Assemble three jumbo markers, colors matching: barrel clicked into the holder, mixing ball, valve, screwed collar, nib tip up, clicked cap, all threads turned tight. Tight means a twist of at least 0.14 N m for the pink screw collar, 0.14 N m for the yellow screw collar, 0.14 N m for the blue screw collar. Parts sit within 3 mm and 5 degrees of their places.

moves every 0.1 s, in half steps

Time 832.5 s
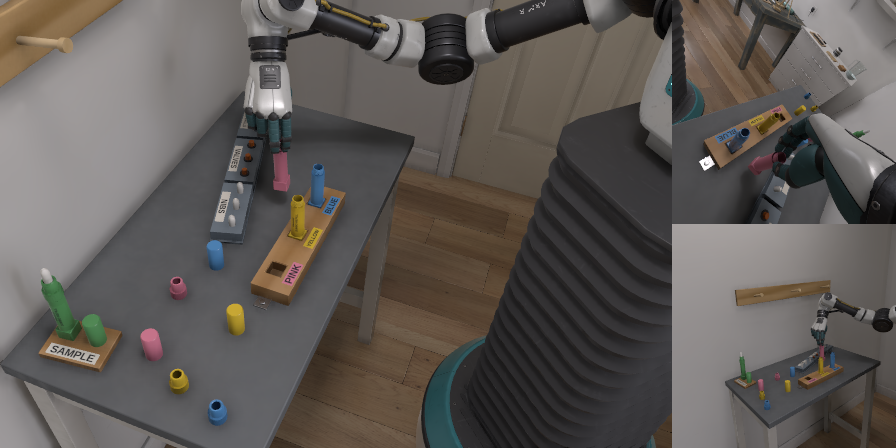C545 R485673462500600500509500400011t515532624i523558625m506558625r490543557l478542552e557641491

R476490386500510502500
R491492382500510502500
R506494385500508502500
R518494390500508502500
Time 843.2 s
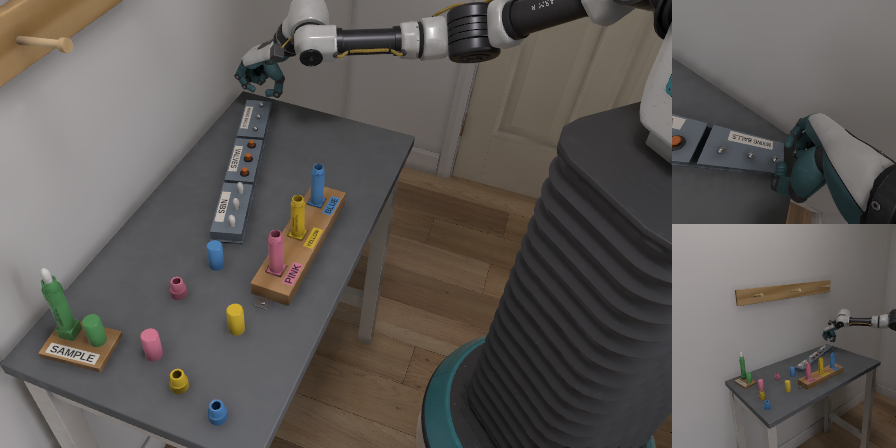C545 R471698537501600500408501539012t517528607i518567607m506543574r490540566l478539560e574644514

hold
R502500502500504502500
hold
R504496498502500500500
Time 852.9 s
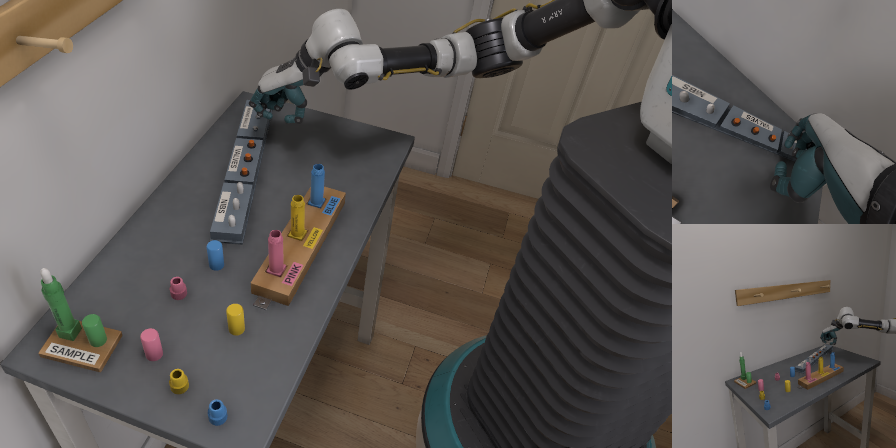C545 R482689503501600500402501522012t518527607i517567608m507543574r490540566l479539559e585652515

R449528601500486502500
R450528595500486502500
R457526582500488502500
R466524565500488502500
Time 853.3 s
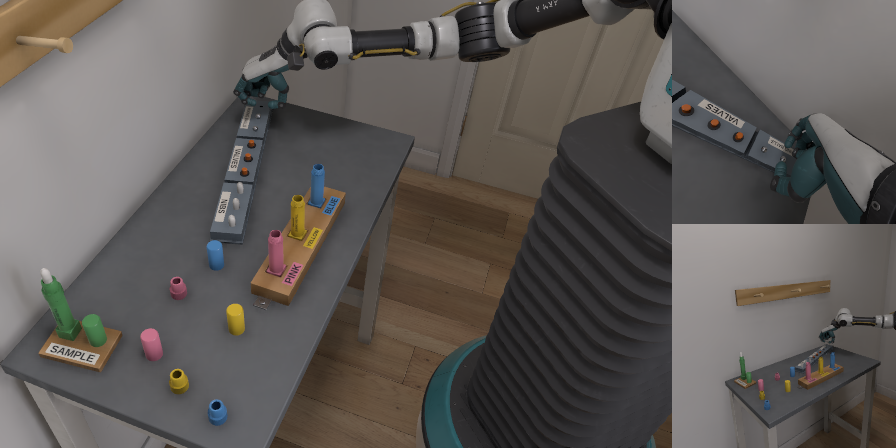C545 R473695521500600499401500513012t518527607i517567608m507543574r490540566l479539559e579645518

R478522546502492502500
R488520525502494500500
R495514511
hold
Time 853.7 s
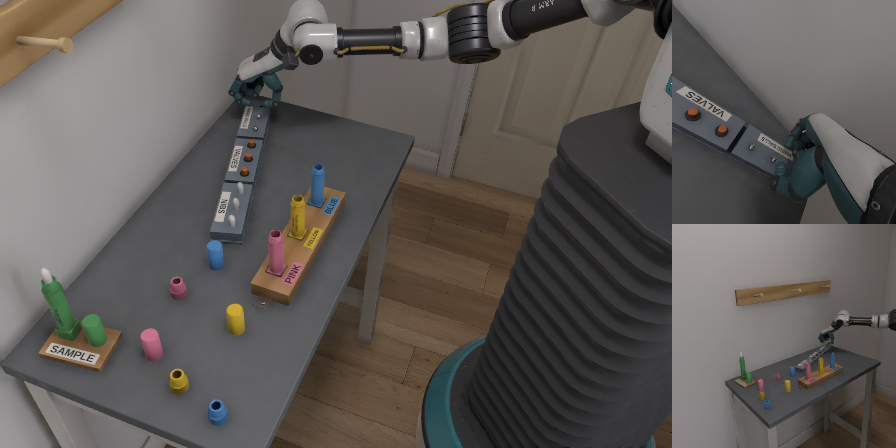C545 R470699527501600500400501509012t518527607i517567608m507543574r490540566l479539559e574644514

hold
R502494498500500502500
hold
hold
R504496500
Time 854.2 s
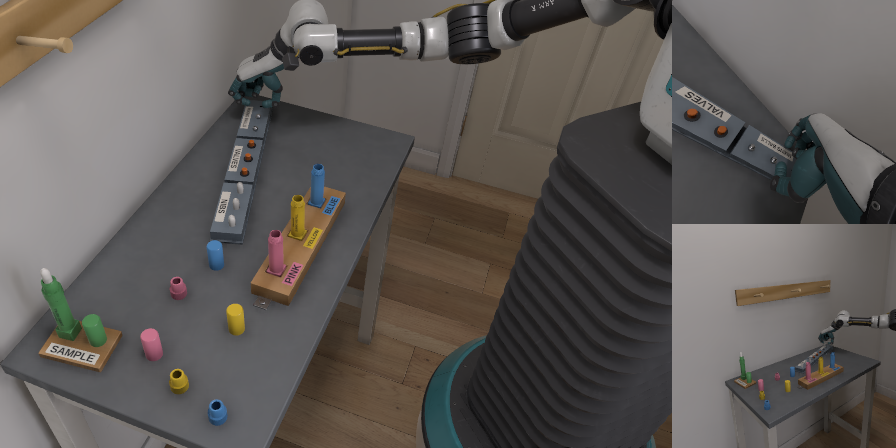C545 R470699527500600500400500509012t518527607i517567608m507543574r490540566l479539559e574644514

hold
hold
R502498500
R502502500
R504508500
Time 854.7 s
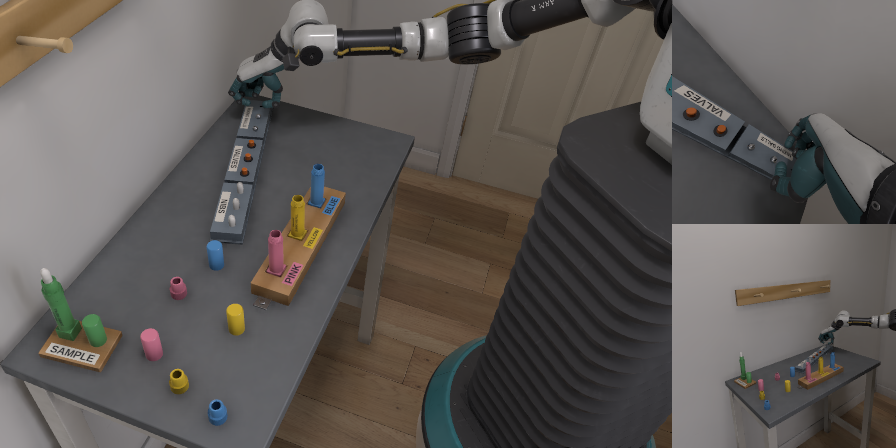C545 R470699527500600500400500509012t518527607i517567608m507543574r490540566l479539559e574644514

R504512498
R504516498
R502518498
R502520498
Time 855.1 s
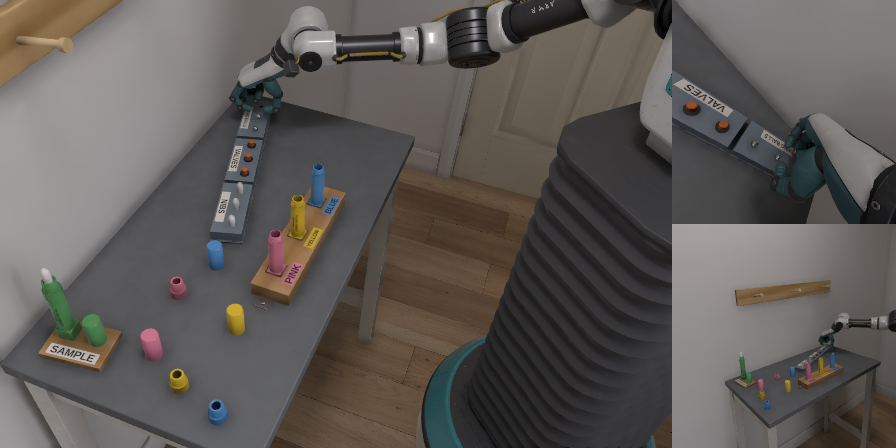C545 R470703527500600500400500509012t518527607i517567608m507543574r490540566l479539559e574646512

R504516498
R504512498
R502506500
hold
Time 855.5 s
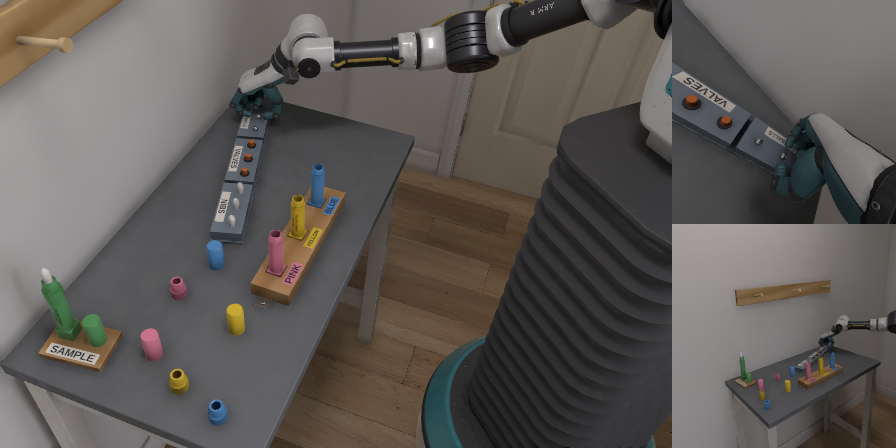C545 R470707527500600500400500509012t518527607i517566607m507543574r490540566l479539559e573646510

hold
R504494498
R504492498
R504492498
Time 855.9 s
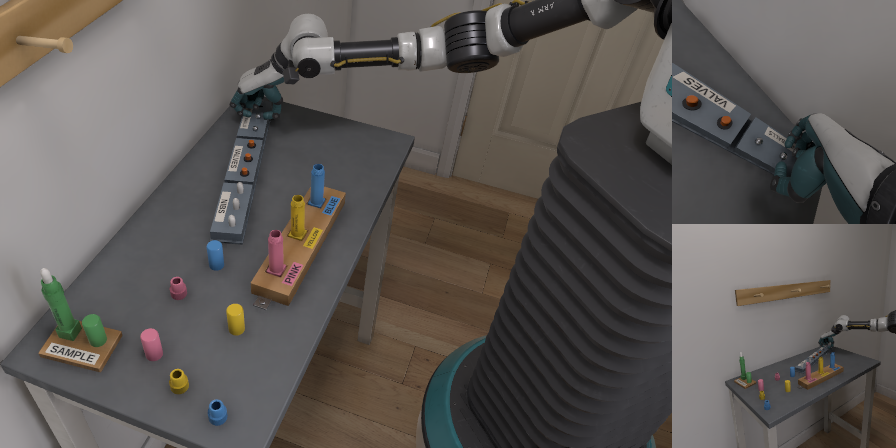C545 R470706527500600500400500509012t518527607i517566608m507543574r490540566l479539559e573646511

R504494498
R504498498
R504502498
hold
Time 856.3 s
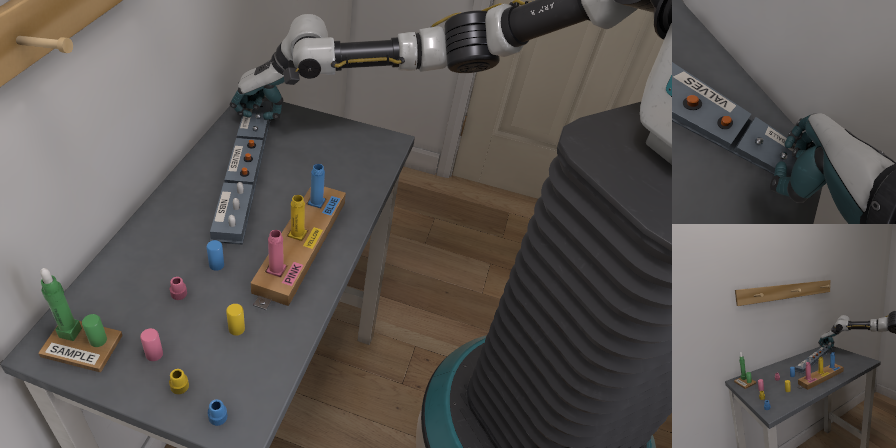C545 R470707527500600500400500509012t518527607i517566607m507543574r490540566l479539559e573647511

hold
Rt500505500i501496501
hold
Ri500495501
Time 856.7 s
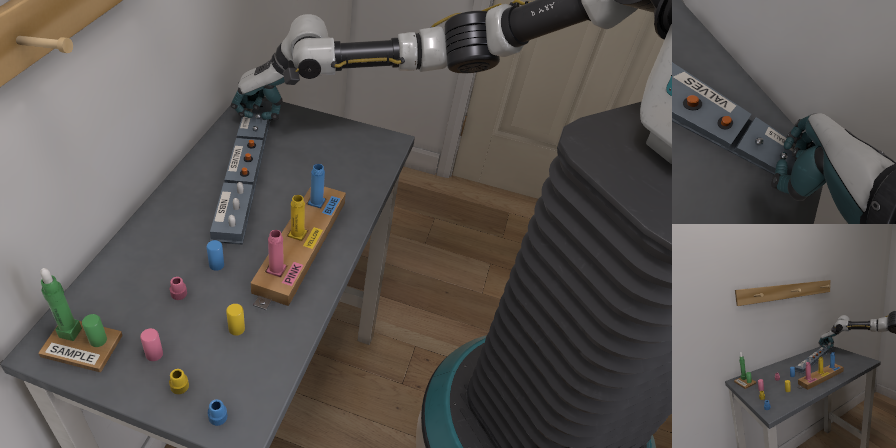C545 R470706527500600500400500509007t518531607i518563608m507543574r490540566l479539559e573647511

Ri500495500
Rt500501500i500495500
Ri501495500
Rt500497500i501495501
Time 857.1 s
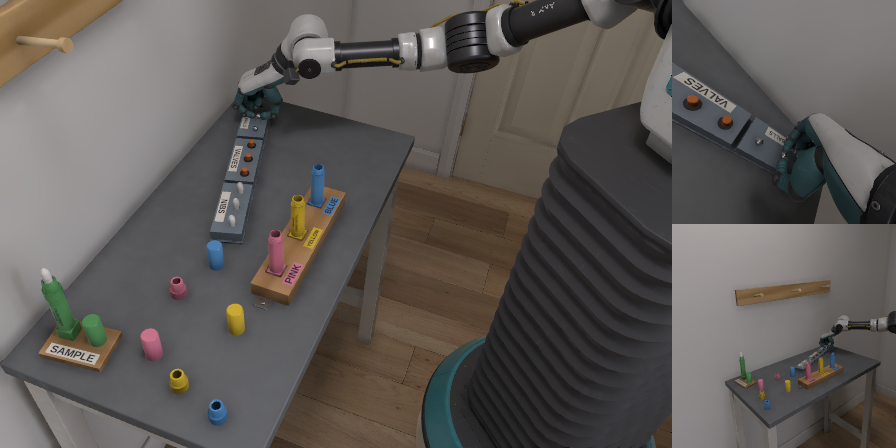C545 R470707527500600500400500509003t518533607i519558608m507543574r490540566l479539559e573647511

Ri501496501
Rt500502499i500500499
Rt501505498i500499498m500500497r500500498l500501498
Rr500500497l501500497
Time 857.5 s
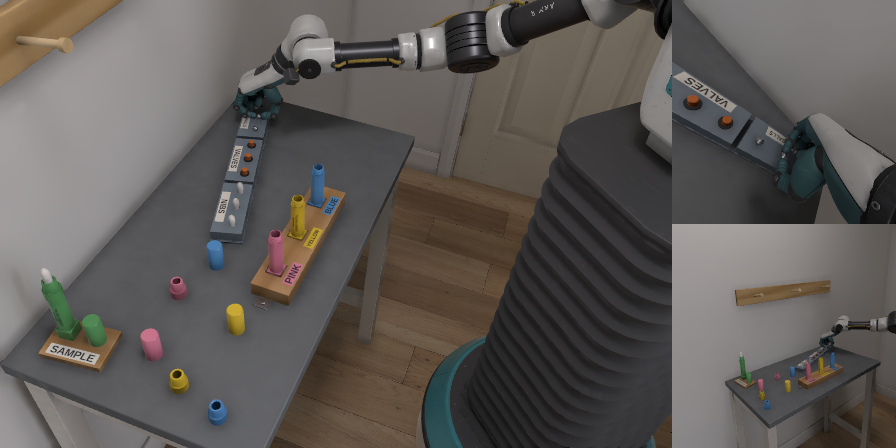C545 R470707526500600500400500509001t518533606i519556607m507543573r490540565l479539558e573647511

R504494500t500503499m500500497l501500497
R502488498i500498500m500500497r500500497l501500498
R504476496m500500497r500500497l500501498
R505464488502498500500m500500497
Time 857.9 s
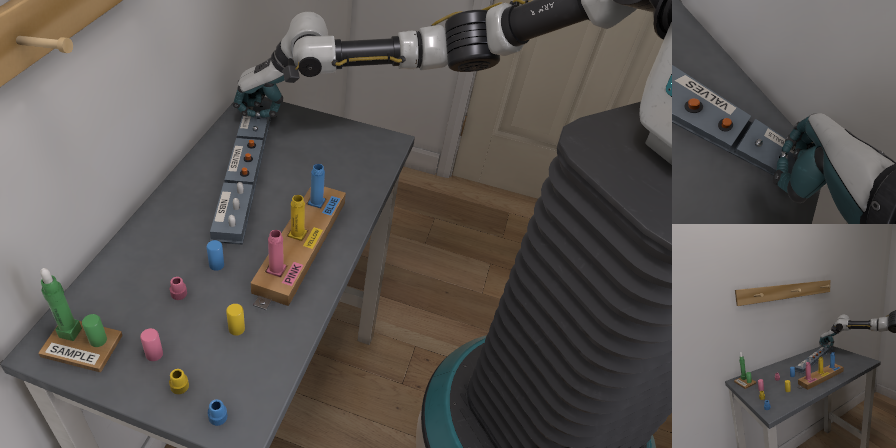C545 R470704526500600500400500509001t518534606i519557608m507543569r490540561l479540555e574646511

R511456467502494500500
R517454442500492500500i501497498m500501498r500501499l500501499
R523456420500490500500
R527460403500488500500
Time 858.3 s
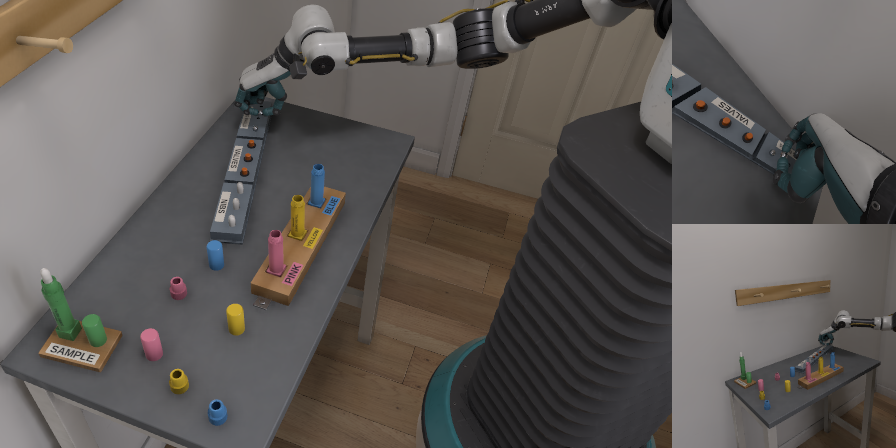C545 R473696514500600501400500503001t518534606i519557607m507544567r490541560l479541554e578647515

R529466395500488498500i500497499m500500499r499501499
R529470395498488498500
R529472395498488498500
R531472395500488500500
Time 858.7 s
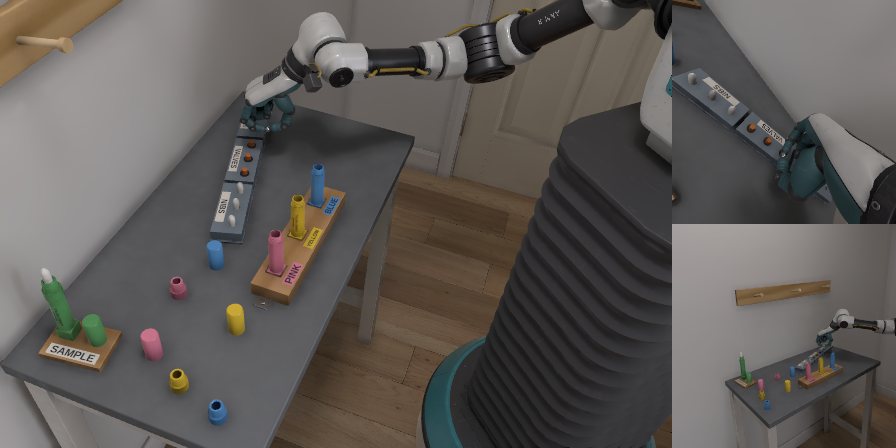C545 R479691493500600500400500495001t518534606i518557608m507544566r490542559l478541554e581652511

R531470395500488500500
R532470393500488500500
R533472397500488498500
R533472395498488500500
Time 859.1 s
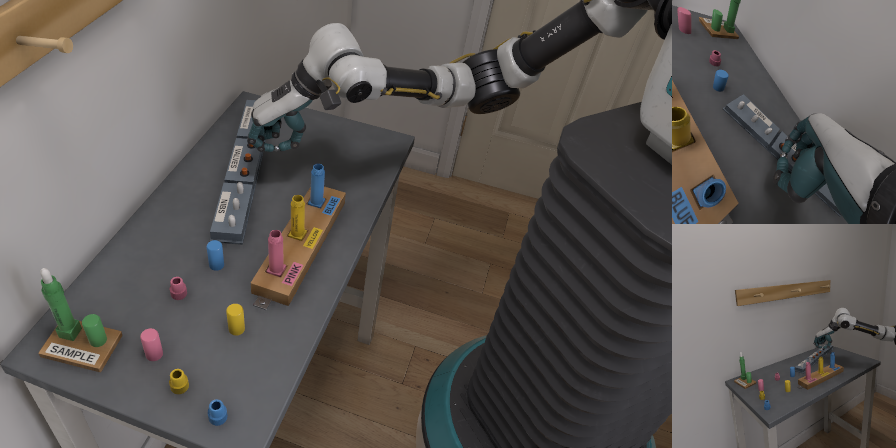C545 R485686472500600501401501487001t518534606i518557608m507544566r490542559l478541554e582660499

R533472397500488500500
R535472396500488500500
R535474402500488498500
R534478411500490498500
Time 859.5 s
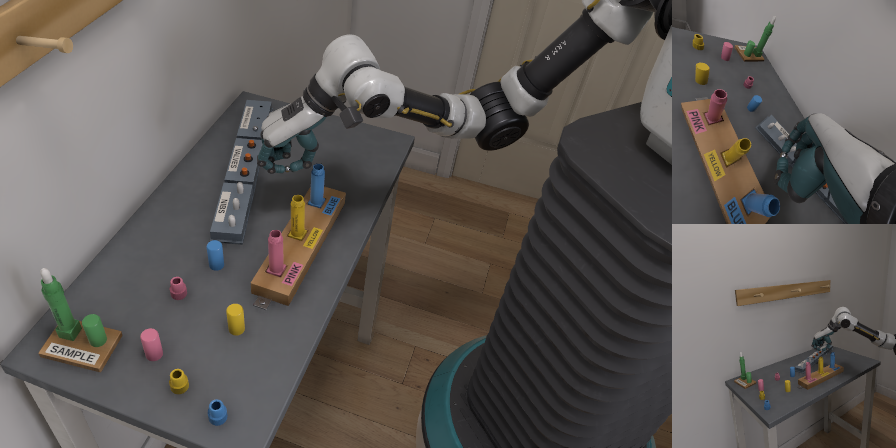C545 R491681452501600501402501479001t518534606i518557608m507544566r490542559l478541554e583666481

R531484425500490500500
R527490441500492500500
R519500462
R512504477500498500500
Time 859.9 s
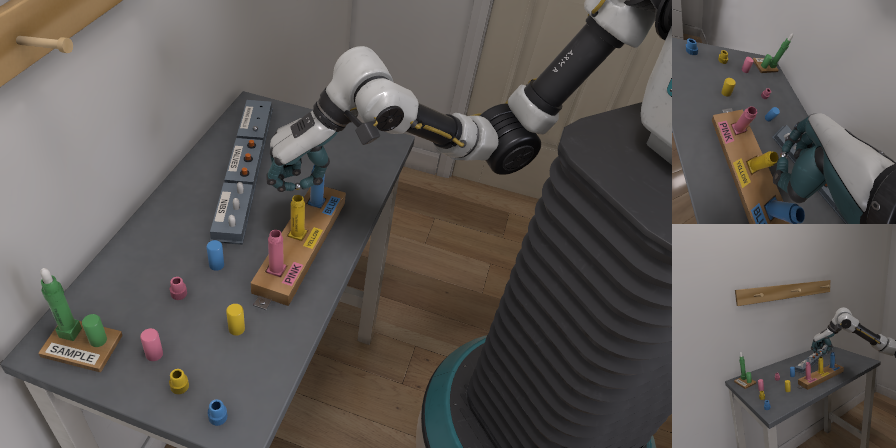C545 R495680441501600501403501474001t518534606i518557608m507544566r490542559l478541554e586668467

hold
R504500496
hold
hold
Rt499501499
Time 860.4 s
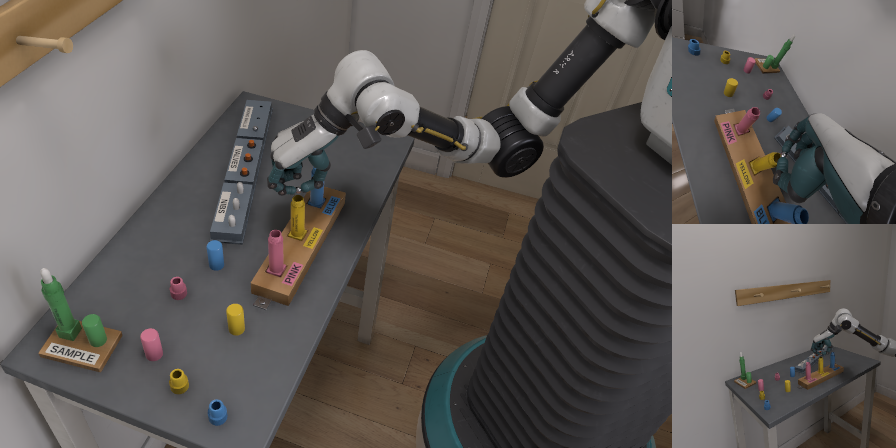C545 R495681440500600501403501474001t518534606i518557608m507544566r490542559l478541554e586669466

R502498500
R502500502
R502502502
R502504502
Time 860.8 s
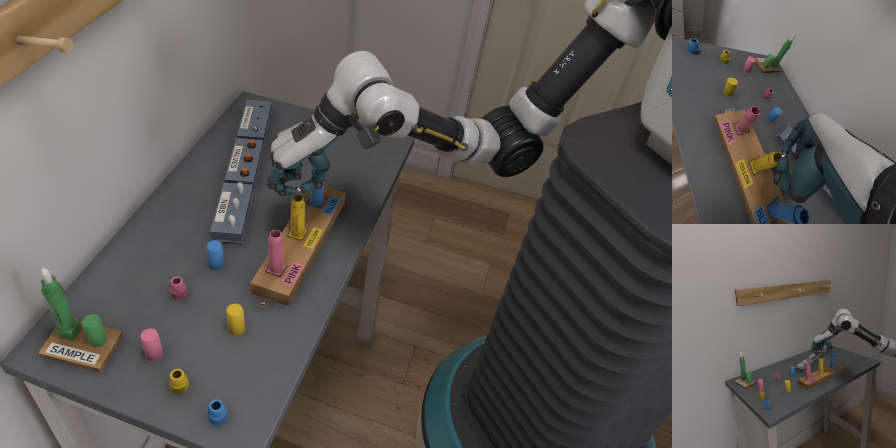C545 R495681441501600501403501474001t517534606i518557608m507544566r490542559l478541554e587669466

R502506500
R502510500
R502510498
R502506498
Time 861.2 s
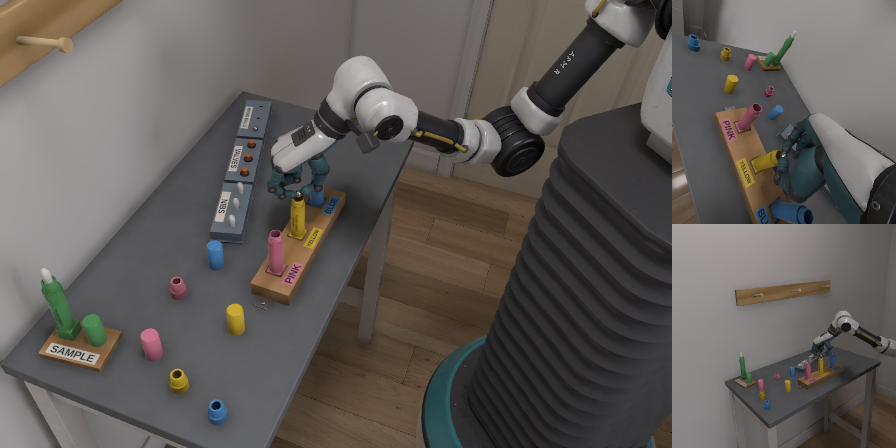C545 R495684441501600501403501474001t517534606i518557608m507544566r490542559l478541554e587669467

R502502498
hold
hold
hold
Rt499500500i501498499
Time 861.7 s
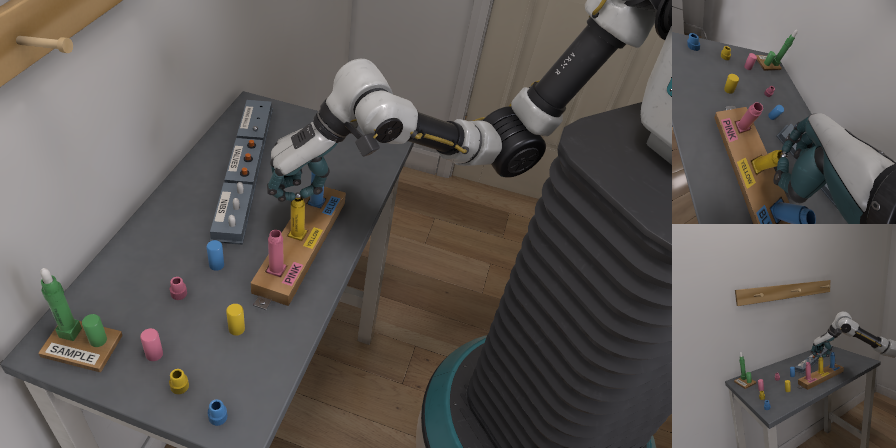C545 R495684441500600501403501474001t517534606i518557608m507544566r490542559l478541554e588669467

Rt500500501i500499500
Rt500498500i500502500
Rt500496500i499505500
Rt500492501i498510500m500500502r500500502l500499501
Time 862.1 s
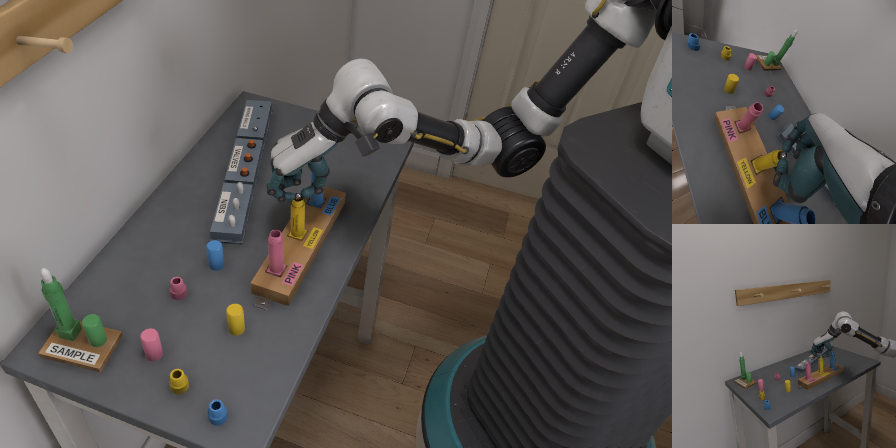C545 R495684441500600501403501474004t517532606i518559608m507544566r490542559l478541554e588669467

Rt501494500m500499505r500498503
Rt501498500m500500506r500498503l500500503
Ri500501500m500500505r500499503
Rl500500503
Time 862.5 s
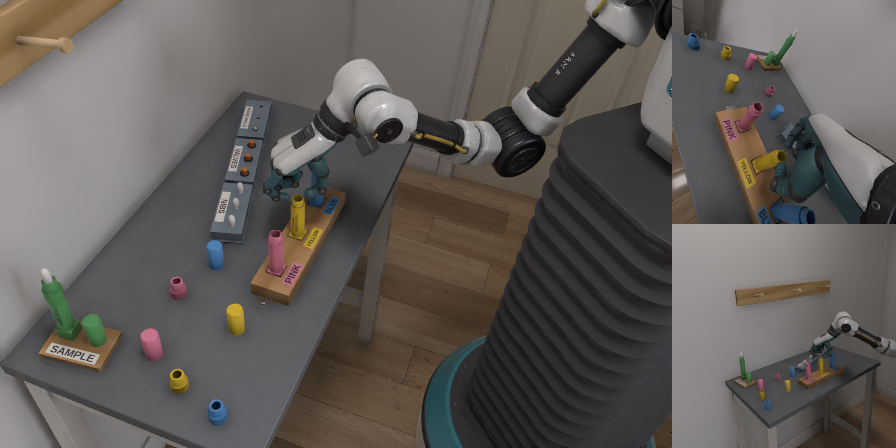C545 R495684441500600501403501474013t517527607i517567608m507544572r490540563l478540556e588669467

Rm499500502r500500502
R502488500r500500502
R502472502
R497462514l501499501
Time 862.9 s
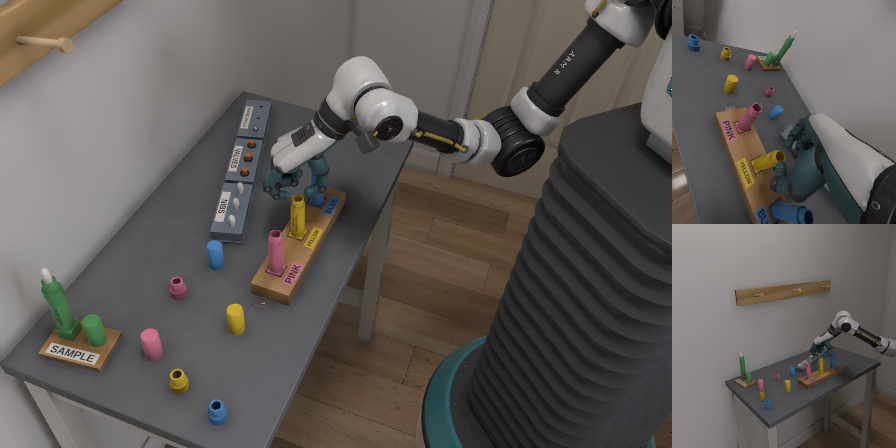C545 R495683441500600501403501474013t518527607i517567608m506544574r490540565l478540558e587669467

R491462533
R481474558r500500501
R473490581
R467508597
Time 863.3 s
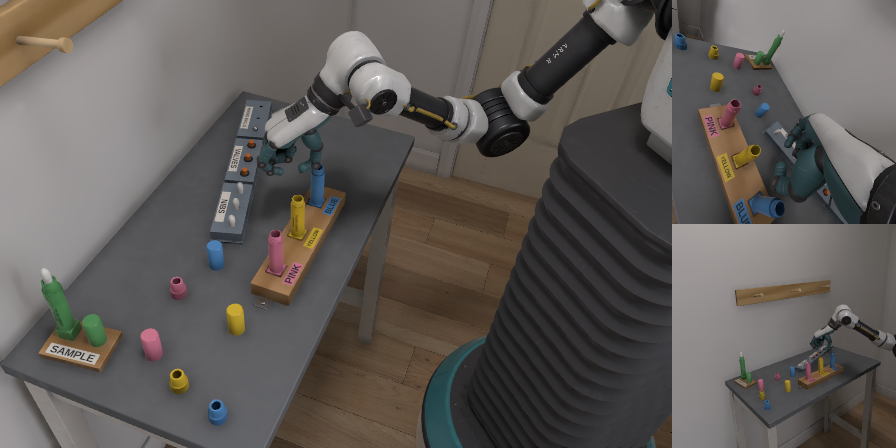C545 R491678451500600501403501474012t518528607i517567608m506544574r490540566l479539559e582666480

R465520604
R465524606
R463526606
R463528604
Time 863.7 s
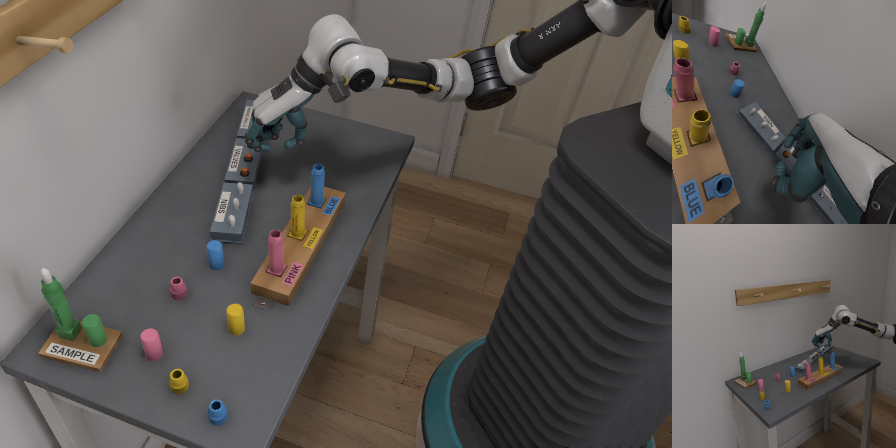C545 R484683473501600501403501474012t518528607i517567608m506544574r490540566l479539559e580657502

R463528602
R465528604
R465528606
R465528602
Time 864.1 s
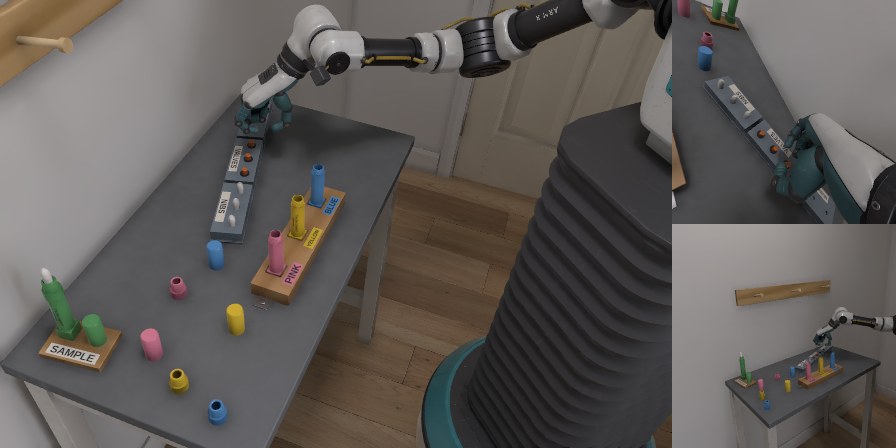C545 R477690494501600500403501474012t518528607i517567608m506544574r490540566l479539559e578649513

R467526595500500502500
R471526583
R478524566
R486522545
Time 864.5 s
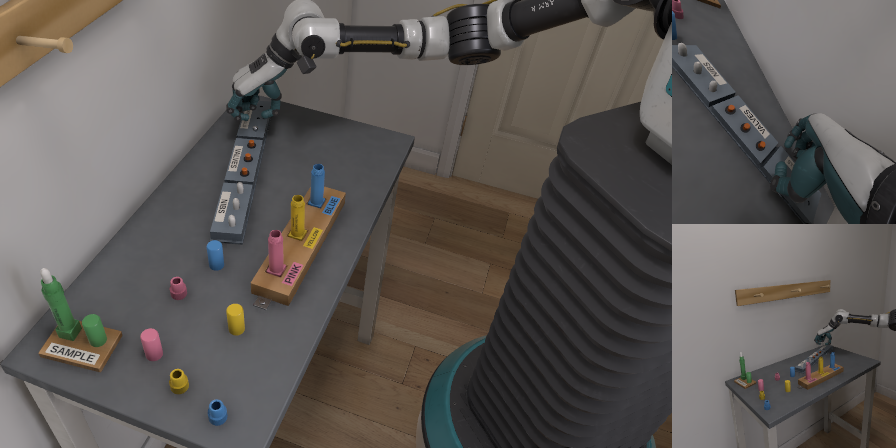C545 R470696512500600500403500474012t518528607i517567608m506544574r490540566l479539559e573644514

R492518527
R499510512
hold
hold
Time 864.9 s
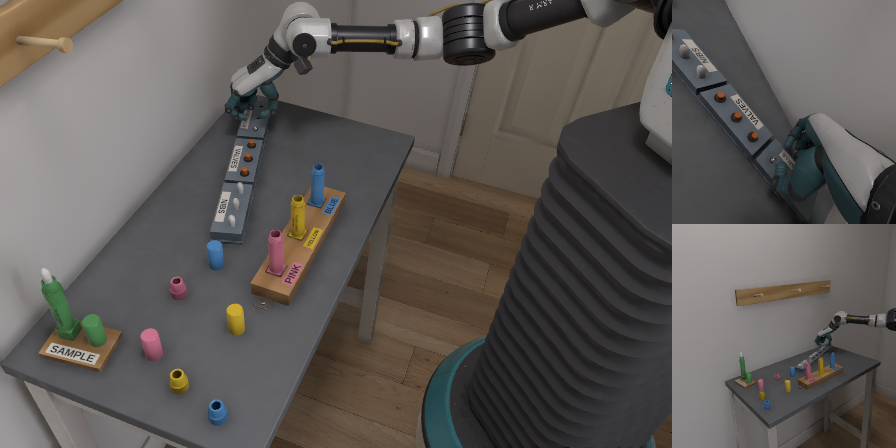C545 R469699516500600500403500474012t518528607i517567608m506544574r490540566l479539559e571644512

R502496498
hold
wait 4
R502494498
hold
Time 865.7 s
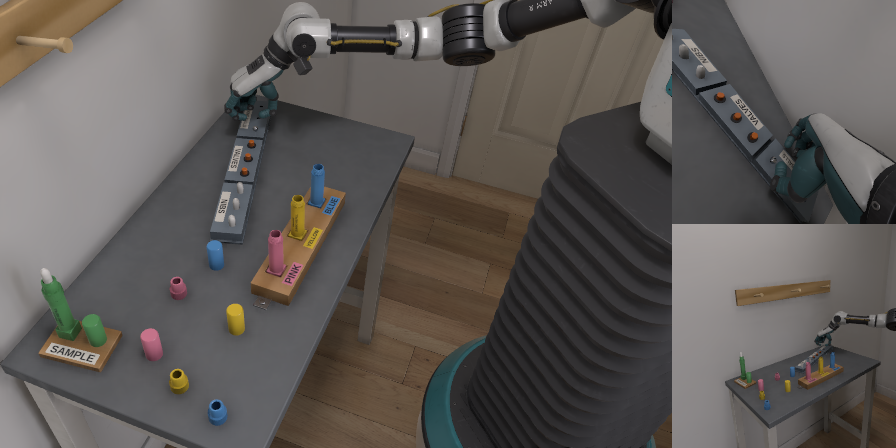C545 R469699515500600500403500474012t518528607i517567608m506544574r490540566l479539559e571644512

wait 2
R506498499
R506500499498500500500
R506504499
R504508500
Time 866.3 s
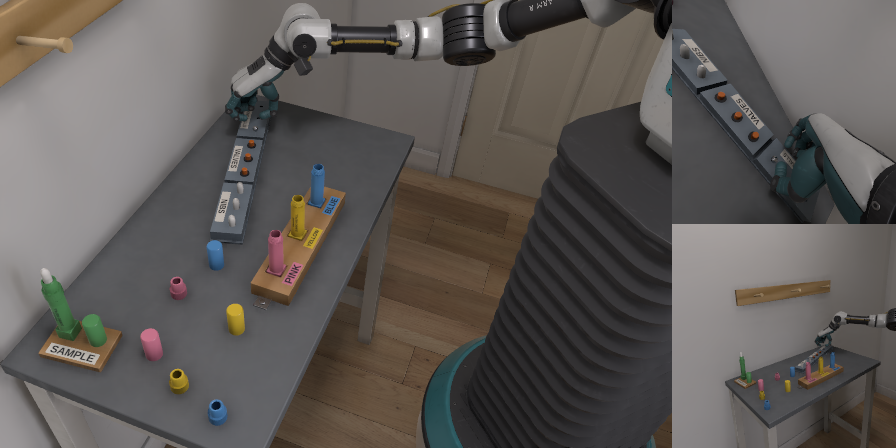C545 R469700516500600500403500474012t518528607i517567608m506544574r490540566l479539559e571644512

R504514498
R504518498
R504518498
R502518500
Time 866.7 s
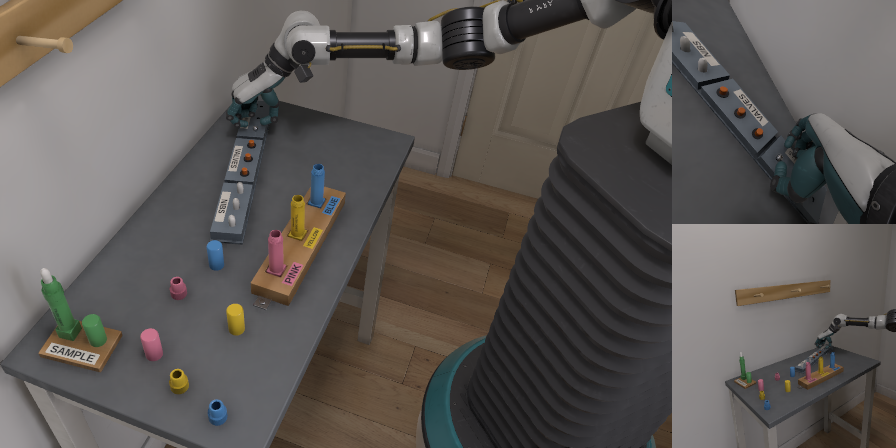C545 R469704515500600499403500474012t518528607i517567608m506544574r490540566l479539559e571645510

R502514500
R504510498
R504502498
hold
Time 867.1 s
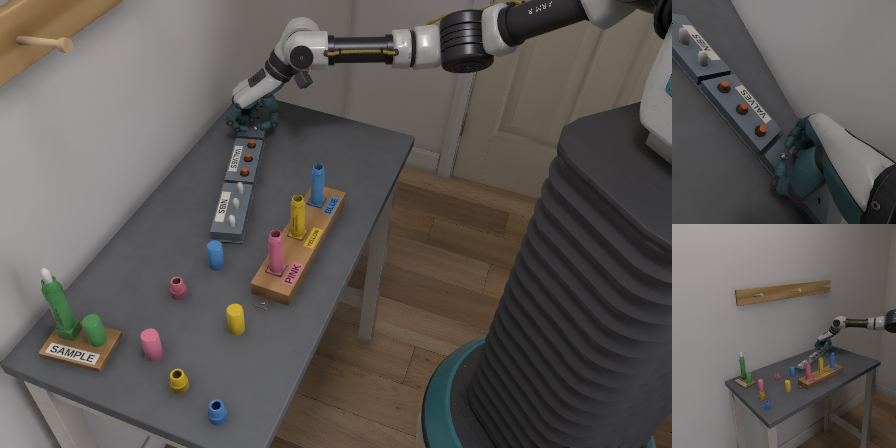C545 R469706515500600499403500474012t518528607i517566608m506544574r490540566l479539559e570645509

hold
Rt500505500i500495500
hold
hold
Ri501495501
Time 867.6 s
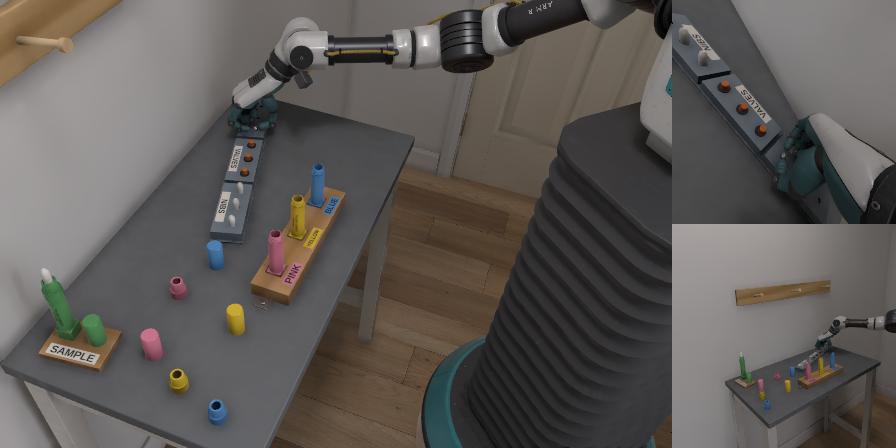C545 R469707515500600499403500474006t518532607i518563607m506543574r490540566l479539559e570645509

Rt500501500
Rt500498500i501495500
Rt500496500i500495500
Ri500495500
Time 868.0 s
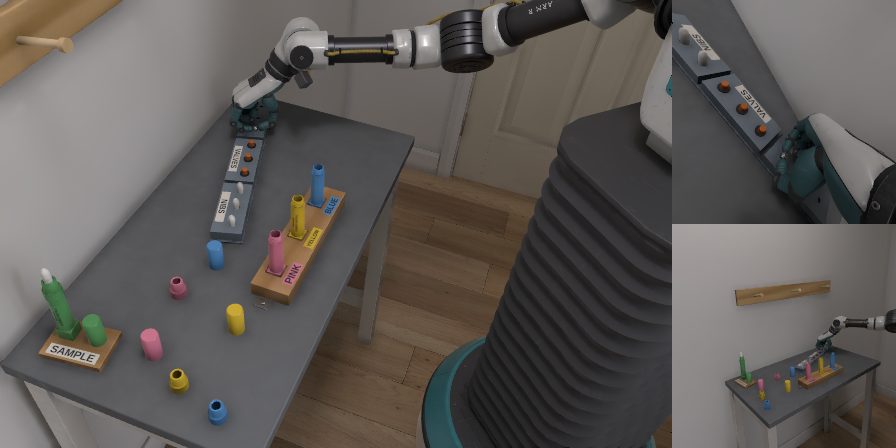C545 R469706515500600499403500474004t518531607i519557608m506544574r490540566l479539559e570645509

Ri500495500
Ri501495500
Rt500503499i500499499
Rt500505498i500499498m500500497r500500498l500500498
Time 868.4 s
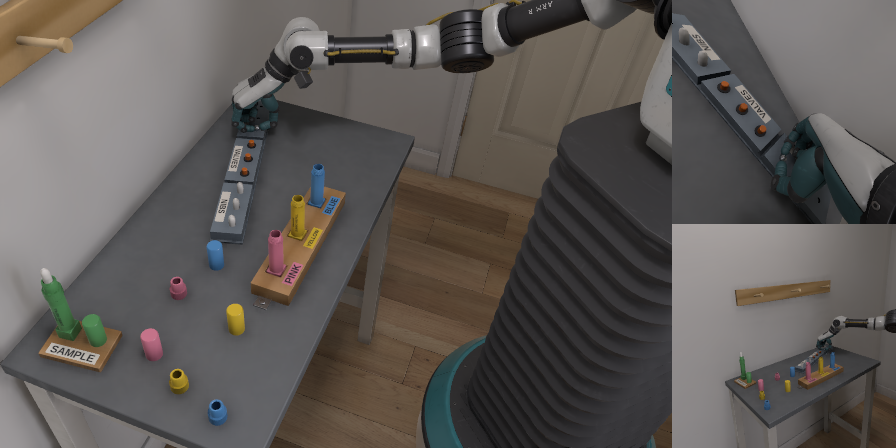C545 R469706515500600499403500474004t518529607i519553608m506543574r490540566l479539559e570645509

R504496500r500500497
R502490500t500503499i500498499l501500497
R502480498m500500497r500500497
R503468494500498500500m500500497r500500497l501501498
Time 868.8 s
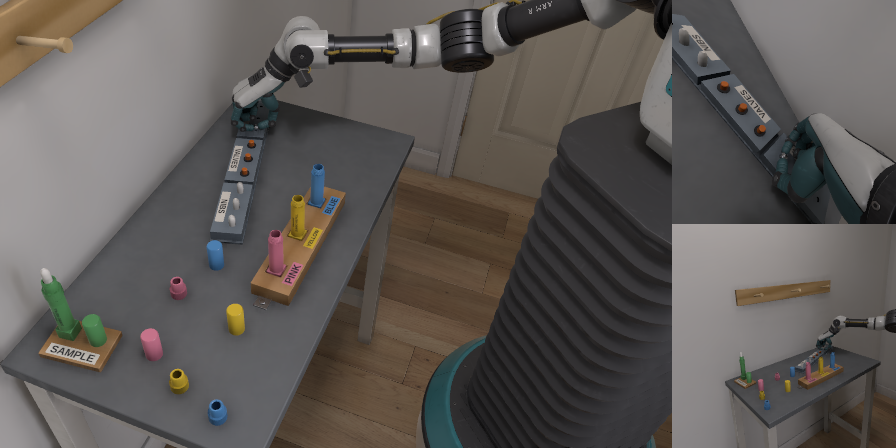C545 R469705515500600499403500474002t518532606i519555608m506544570r490539563l479539556e570645509

R506456481502496500500m500500497l500501498
R511446463500492500500
R515444440500490500500i501496499m500501498r500501498l500501498
R519450418500488500500
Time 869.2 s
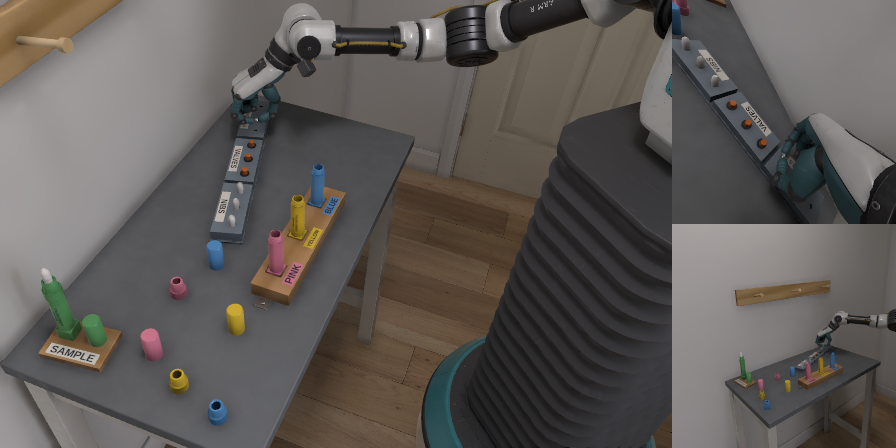C545 R471696509500600500405500469002t518532606i519555608m506544567r490540560l479540554e573645513

R521460400500488500500
R522470394500488500500r500502499
R522474394500486500500
R522478394500486500500
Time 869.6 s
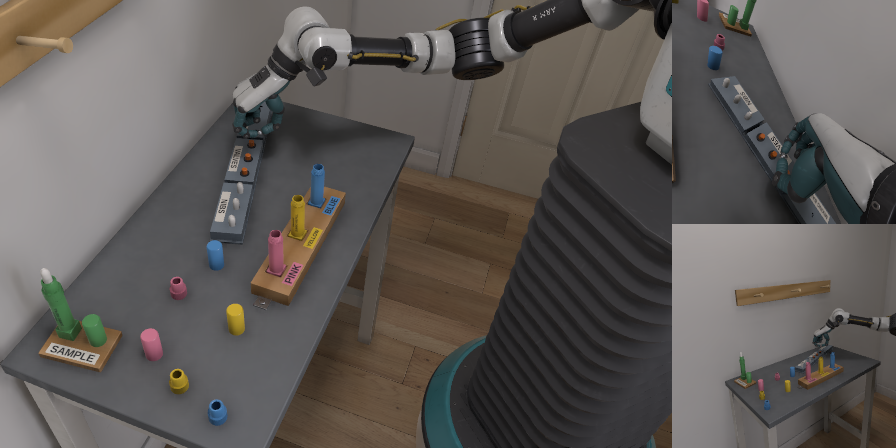C545 R474690489500600500408500461002t518532606i519555608m506545566r490542559l479541553e575650508

R522478394500486500500
R522478394500488500500
R522476394500486500500
R522478392500486498500
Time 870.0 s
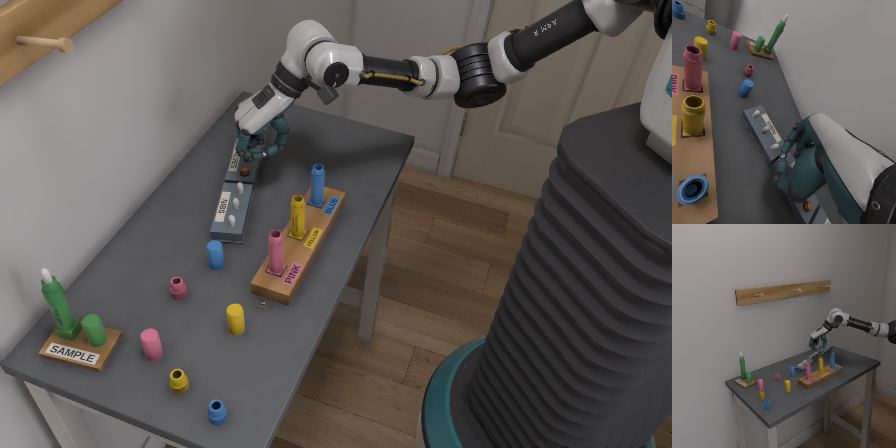C545 R478687467500600501412500453002t518532606i519555608m506545566r490542559l479541553e575657496

R522476392500486498500
R524478393500488500500
R524478393500488500500
R522478394500486500500
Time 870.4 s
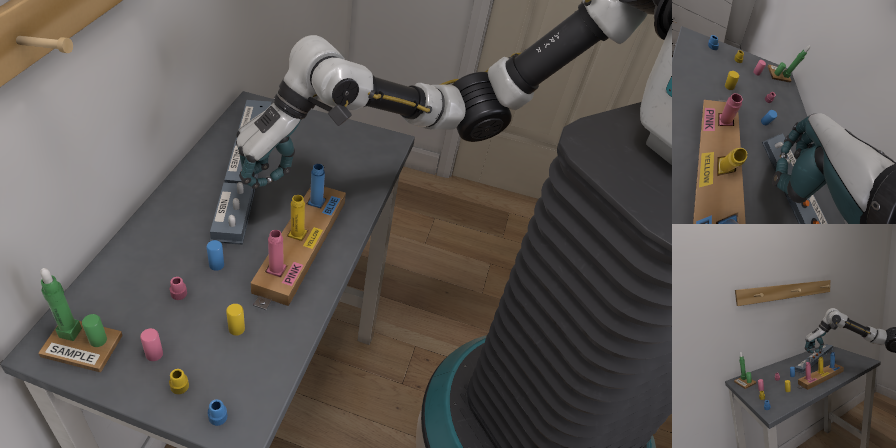C545 R482683446500600501416501445002t518532606i519555608m506545566r490542559l479541553e574661478

R521478398500486500500
R521482404500488500500
R518488416500490500500
R516494432500492500500
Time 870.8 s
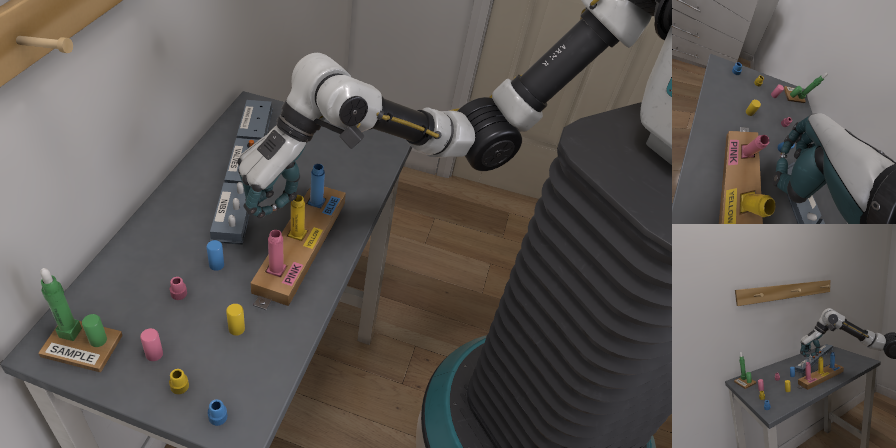C545 R486680426500600501421501438002t518532606i519555608m506545566r490542559l479541553e575662460

R512500453500494500500
R509504469
R507504483
hold
